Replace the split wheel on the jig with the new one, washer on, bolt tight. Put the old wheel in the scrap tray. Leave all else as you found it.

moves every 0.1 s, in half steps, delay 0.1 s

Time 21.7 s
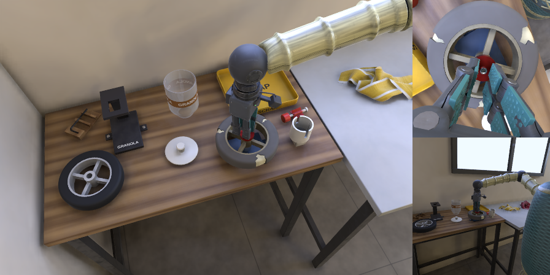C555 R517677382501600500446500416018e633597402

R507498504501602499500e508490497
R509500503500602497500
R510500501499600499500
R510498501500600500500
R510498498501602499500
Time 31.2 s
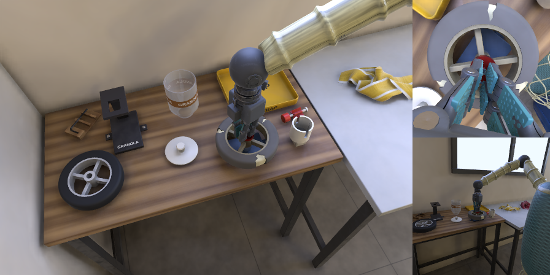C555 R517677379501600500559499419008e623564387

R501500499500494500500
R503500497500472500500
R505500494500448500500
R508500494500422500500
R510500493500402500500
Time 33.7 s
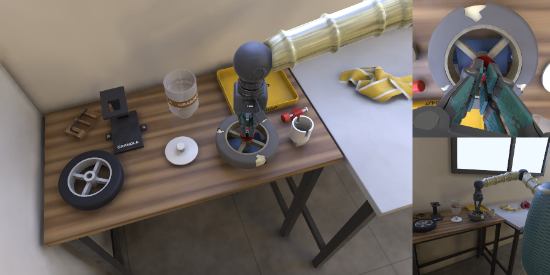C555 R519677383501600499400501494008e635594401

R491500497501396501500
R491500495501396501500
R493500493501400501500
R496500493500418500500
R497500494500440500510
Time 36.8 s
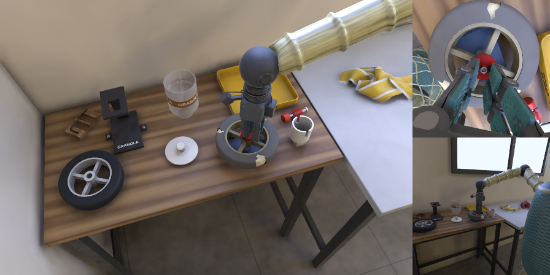C555 R522677379501600500547500588018e635583397

R493500493501602499500
R489498495500602500500
R489498498500604500500
R490500499499604499500
R490500499499604499500
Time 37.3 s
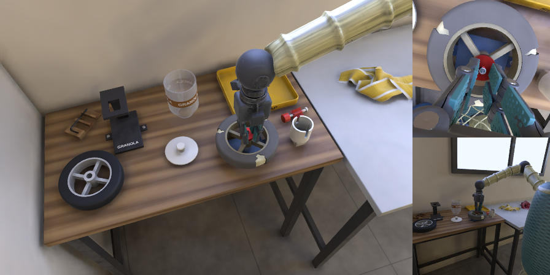C555 R520677378500600500599500512018e630575393

R489500503501608499500e475466482
R490498505501600499500
R492498503500582500500
R497500503500556500482
R499498501500526500500
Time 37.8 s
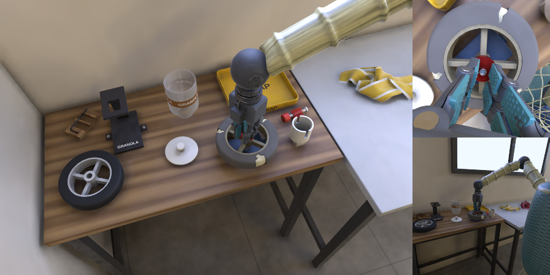C555 R518677378501600500569499428018e624566388

R500500500
hold
R500500497500488500500
R503500494500462500500
R505498494500434500500
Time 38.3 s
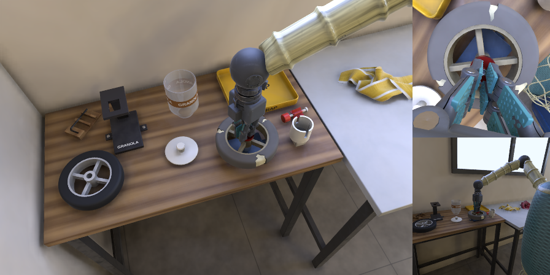C555 R517677379501600500563500422008e624565387

R510498493500410500500
R511498494500396500500
R513498495500394500500
R513498495500394500500e526542522
R513498498500394500500
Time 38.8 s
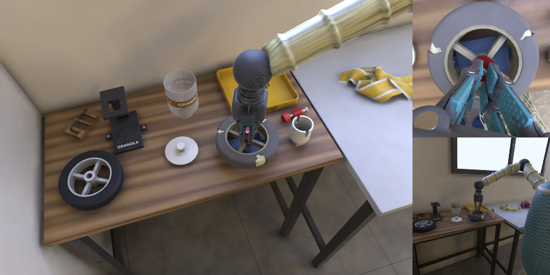C555 R519677378501600500600500493008e628572392

R513498501497394500500
R511498502499396499500
R513498504500398500500
R511498505500400500500
R510498507500398500500
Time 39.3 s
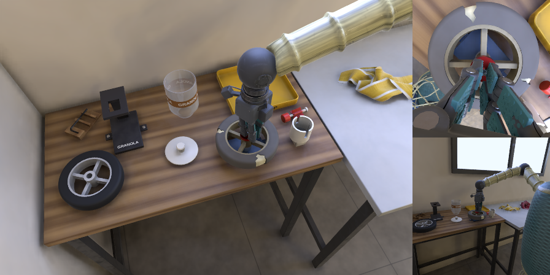C555 R521677379500600500562500578008e634582396

R507498507501398499500
R506498508501400499500
R505498510501400499500
R502498510500398500500e505528510
R500498508500398500500
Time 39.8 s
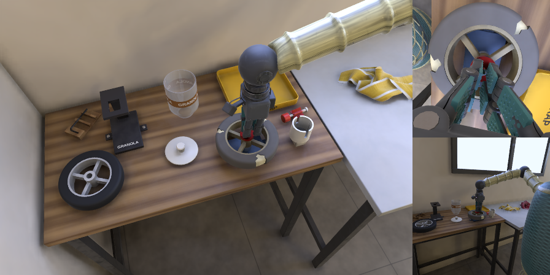C555 R522677381500600500473500596008e636587398

R497498509500400500500
R496498507503400500500
R495498506503398500500
R493498504501396501500
R492500503500394500500
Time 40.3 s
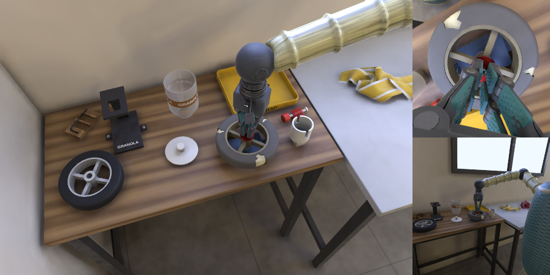C555 R520677383501600500406501534008e636593400

R492500500501394501500
R492500500501394501500e496520507
R491500497501394501500
R493500496499396501500
R494500495499410501500
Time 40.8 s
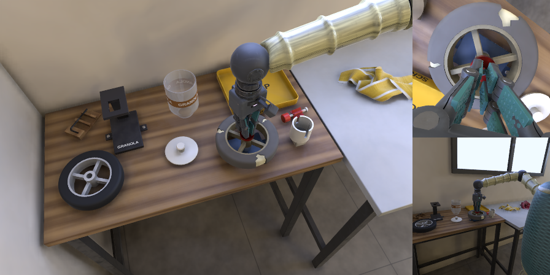C555 R518677382501600500420501440008e633597402

R494500495501426501510
R497500497501454501500
R499500499
hold
hold
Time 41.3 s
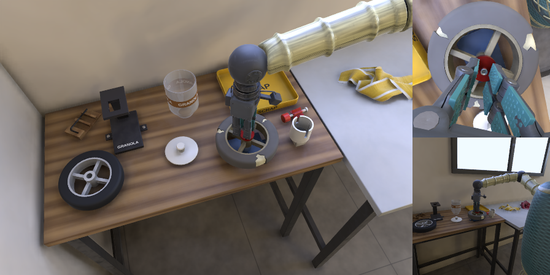C555 R517677382501600500464500407018e633598402

hold
hold
R501498501500524500500
R502498504500552500500
R503500506500576500500e507496498
R506500505499594499500
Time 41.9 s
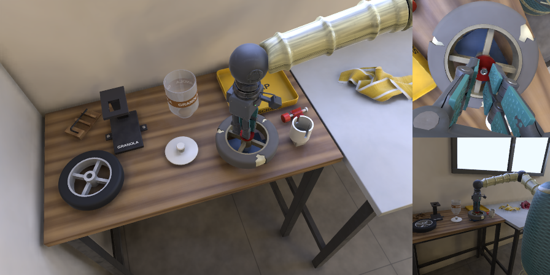C555 R517677382500600500440500420018e633598402

R509500505499602499500
R510498504501602499500
R510498501501600499500
R510498498500602500500e510490495
R511500497499602499500e507492496
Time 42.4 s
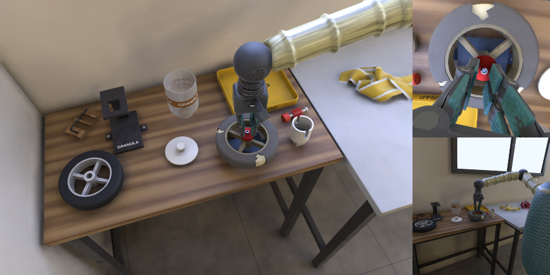C555 R520677383500600500400500502018e635594401

R508500497499602499500e505488494
R507498496501602499500e505484494
R508498491501602499500
R507498490500602500500
R504500490499602499500
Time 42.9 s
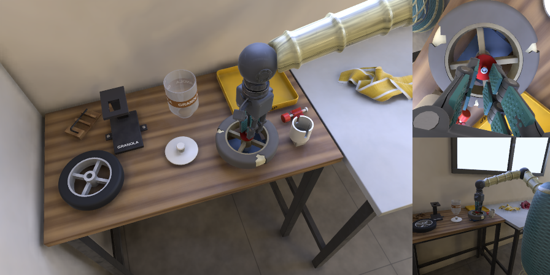C555 R522677382500600500445500584018e637591399

R501500490499602499500
R500500489501602499500e496480493
R500498489501602499500
R497498489500602500500
R494500489499602499500
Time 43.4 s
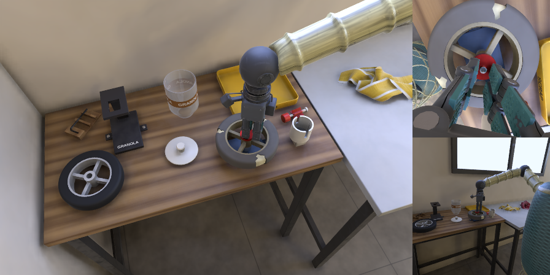C555 R522677379501600500538500592018e636585397

R493500490499602499500
R491500495500602500500e486474489
R490498496501602499500e483474489
R491498497501602499500
R489500498500604500500
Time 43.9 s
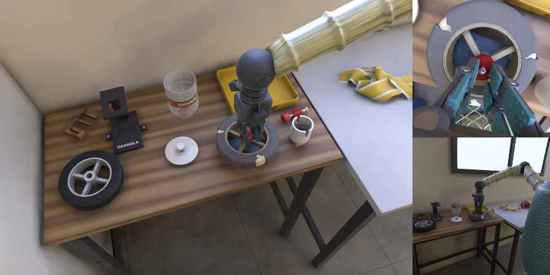C555 R520677378501600500598499521018e631577394

R489500500500606500500
R489498503499608499500
R490498505500604500500e478468482
R493500504501586499500e484474485
R496500504500564500481
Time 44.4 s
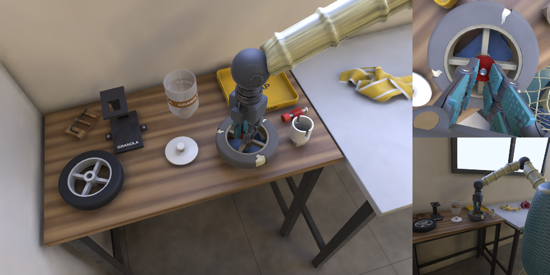C555 R518677378501600500572500430018e625567389

R496498502500536500500
hold
hold
R501498499500496500500
R503498497500474500500
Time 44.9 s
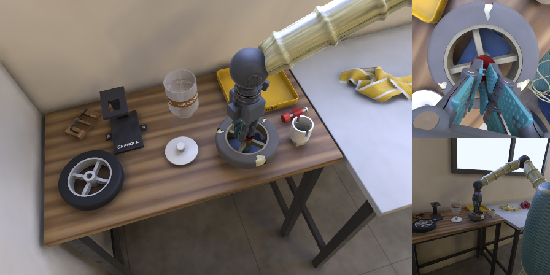C555 R517677379500600500555500416008e623565387

R505498494500446500500
R507498493500420500500
R510498493500402500500
R511498494500394500500
R513498495500394500500
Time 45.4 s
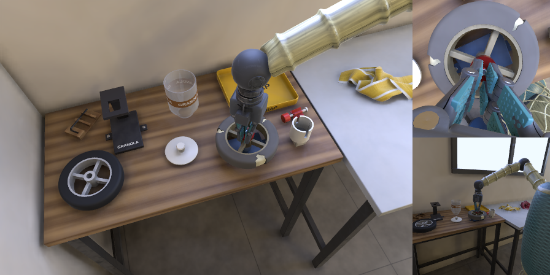C555 R519677378500600500595500468008e627570390

R513498498500396500500
R514498500500398500500
R513498501500396500500e522538518
R513498504499396499500
R511498505499396499500
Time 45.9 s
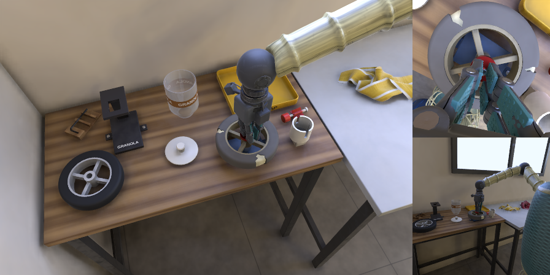C555 R521677378500600500579500561008e633579395

R510498507500398500500
R509498508500400500500
R506498508500402500500
R505498510500402500500
R503498508500400500500
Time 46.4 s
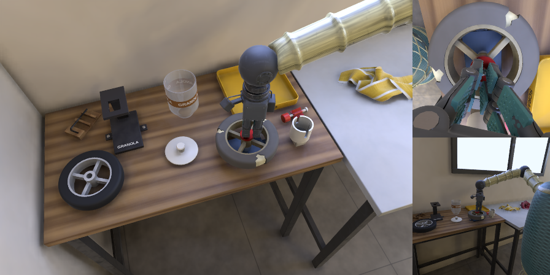C555 R522677380500600499497501600008e636586398

R502498510503400500500
R499498510503400500500e503524508
R497498509500398500500
R496498507500396500500
R495498506501396501500
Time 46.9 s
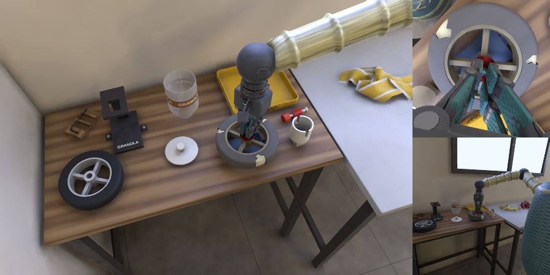C555 R521677383500600499417501556008e637592400

R493498504501394501500
R493498502501394501500
R492498500501396501500
R491498497501396501500
R491498495501396501500
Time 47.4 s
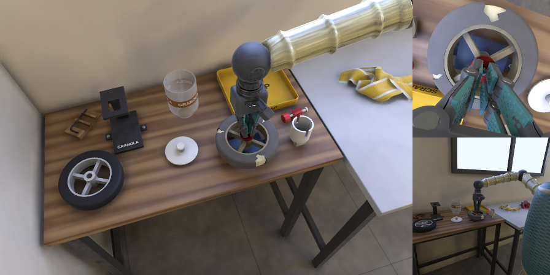C555 R518677383501600499407500463008e634596401

R493498493501394501500e495518506
R494500492500396500500e496520507
R496500493499406501500
R497500492499420501500
R498498493501444501500
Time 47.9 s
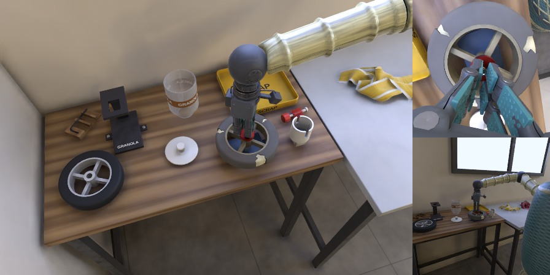C555 R517677381501600499475500403008e633600403

R498496496501474501500
R499496499500494500500
hold
hold
hold
R499502499500500500540
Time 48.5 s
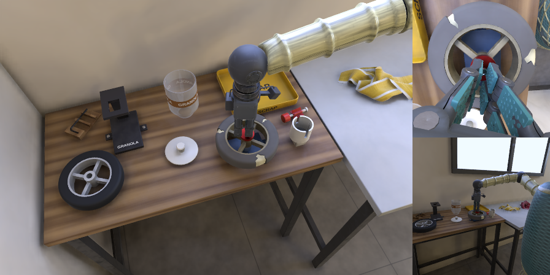C555 R517676381501600500493500400008e632600403

R499502499500500500540
R500502500500500500540
R501500499500500500523
hold
hold
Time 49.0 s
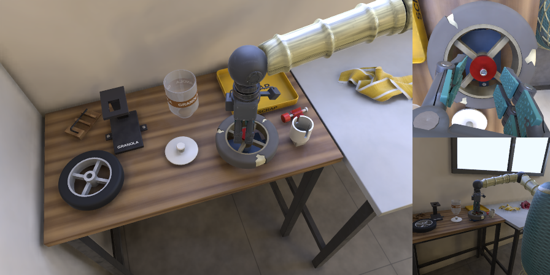C555 R517677381501600500493500400052e632600403

hold
R508502500
R518506498
R516510498
R507512498
R501510499
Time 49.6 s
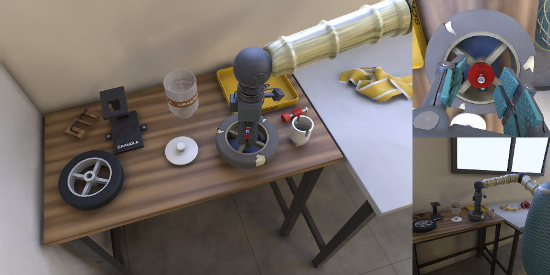C555 R519678380501600500493500400052e635601403

hold
hold
R500500500500500500460
R500500500500500500460
R500498500500500500460
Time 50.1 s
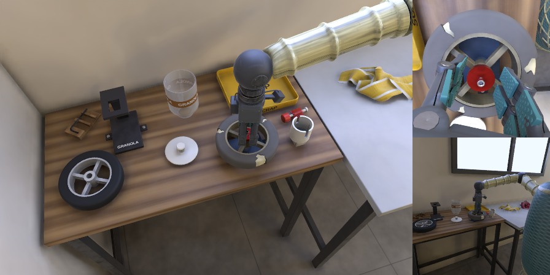C555 R519679380501600500493500400048e635602403

R500500497500500500490
R499500499500500500490
R500500500500500500490
hold
hold
hold
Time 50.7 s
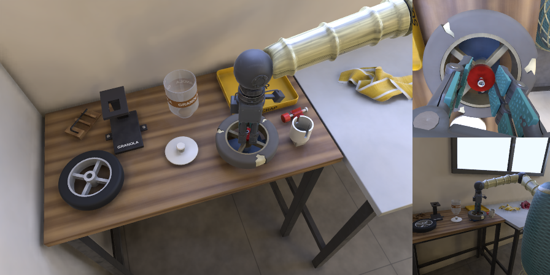C555 R520679380500600500493500400037e635602403

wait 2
R499496499
R499492499
R499488499
R499488499
R500490500
R500494500
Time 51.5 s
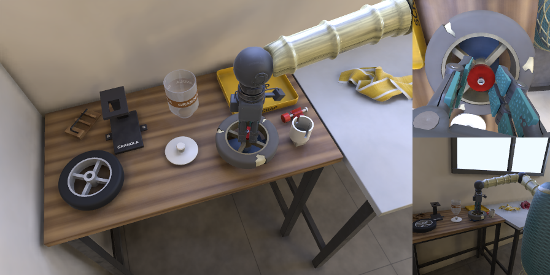C555 R519677380501600500493500400037e635601403

hold
hold
R499486499500502500500
R496472496500506500500
R485470486500524500500
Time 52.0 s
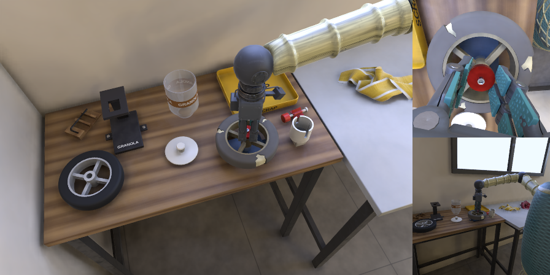C555 R519676380501600500493500400037e636600403

R471480475501544499500
R458492469501562499500
R451500465500572500500e443480496
R449508461499578499500e438484496
R451514459499580499500
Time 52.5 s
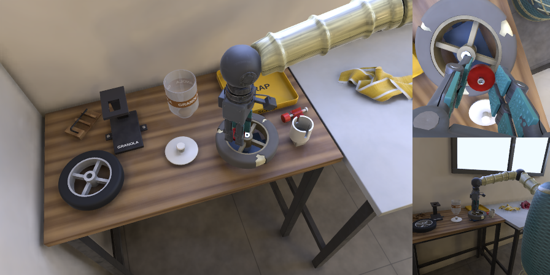C555 R511671374501600500450501414037e626594401

R449516461500580500500
R449516461501580501500
R449520461500580500500
R449528461500578500500
R449542461500578500500
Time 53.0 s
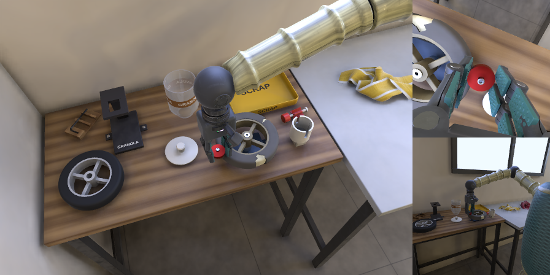C555 R497676364501600500404501472037e607588398

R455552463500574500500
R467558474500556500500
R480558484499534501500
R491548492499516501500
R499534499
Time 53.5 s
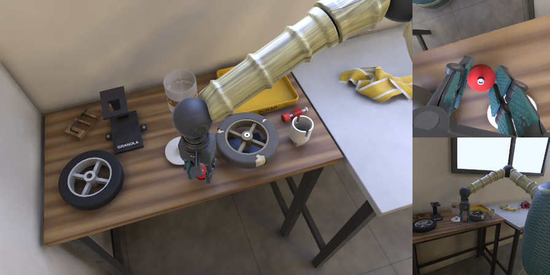C555 R487690355501600500404501529037e590588395

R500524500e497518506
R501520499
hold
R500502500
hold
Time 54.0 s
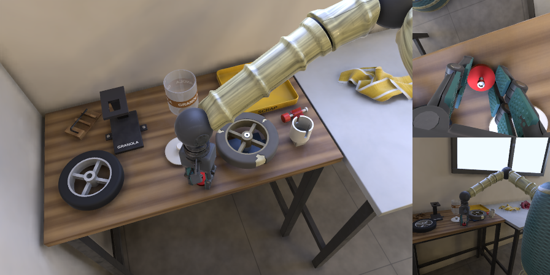C555 R486697355501600500405501530036e588592396

hold
hold
hold
hold
R500500500500500500510
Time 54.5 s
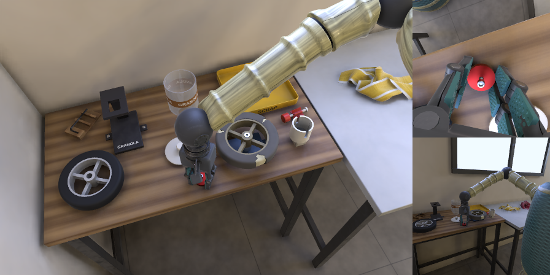C555 R486697355501600500405501530036e588592396

R500500500500500500514
hold
R500498500
hold
hold
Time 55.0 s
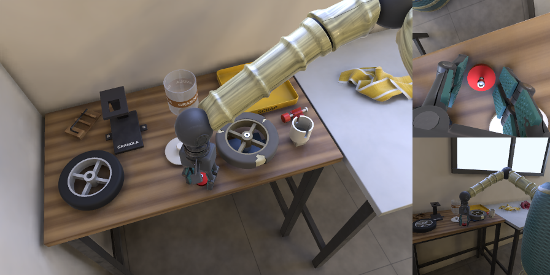C555 R486697355501600500405501530050e589592396

hold
R499486499
R500468500500502500500
R504444504501510501500
R513428510503520506500
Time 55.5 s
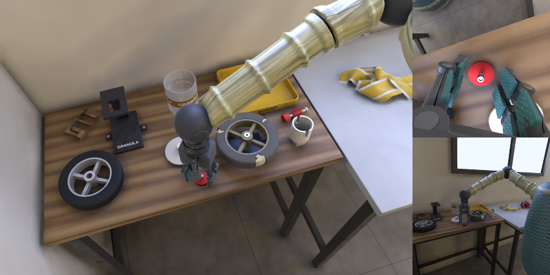C555 R487692356500600500405500532050e590590396

R528424520505542510500
R541434533505564515500
R546450538502574518500
R548464540501576520500
R548472540499574521500e589488502
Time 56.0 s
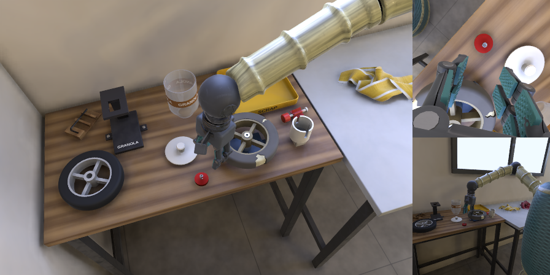C555 R496675363488599506434488574050e608579395

R546478538496574521500e588498503
R548482540495574523500e588502500
R546484538492574526500
R548484537489572526500
R548488537488570527497
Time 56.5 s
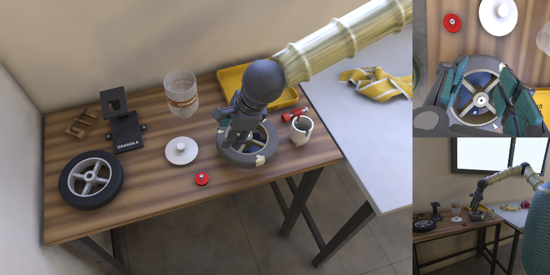C555 R509669374472595515502485599050e633579395

R542498534487562526500
R532504527488550522500
R522512518492532514500
R512516508496516507500
R503510503499506501500
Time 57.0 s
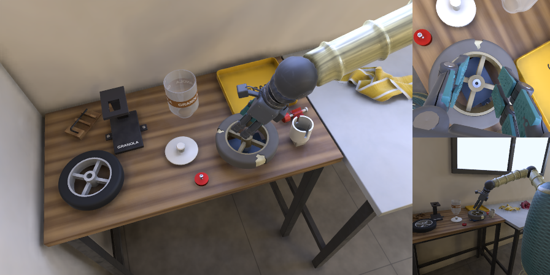C555 R518670381462590521547499588047e652586395

R500504500500502500500
R499500499
hold
hold
hold
R499512499e497510506
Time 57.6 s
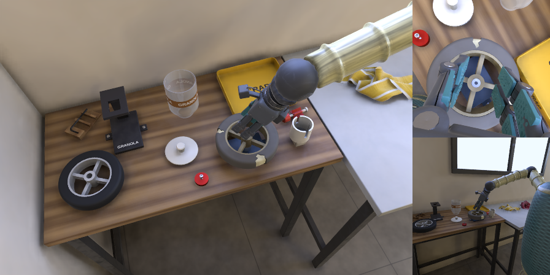C555 R518671381462590521548500588047e653587395

R497524500
R497532500
R496532499
R499528499
R500520500
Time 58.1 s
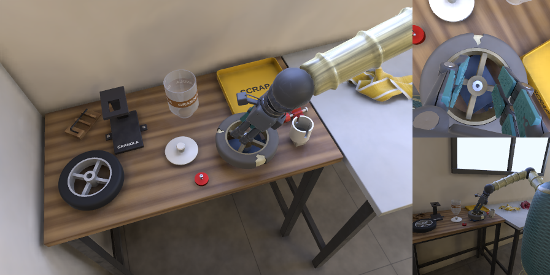C555 R518678381462590521548500588047e650589396

R501510499
hold
R499500499
R499500499500500500460
R500500500500500500460
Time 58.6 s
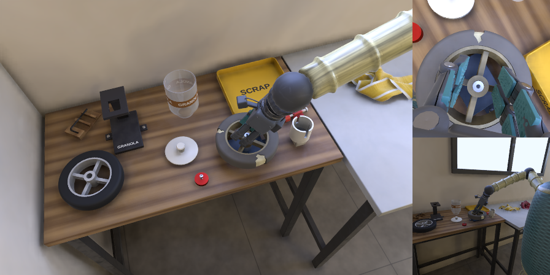C555 R518680381462590521548500588047e650590397

R500498500500500500460
R500500500500500500469
hold
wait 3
R500486500
R500472500
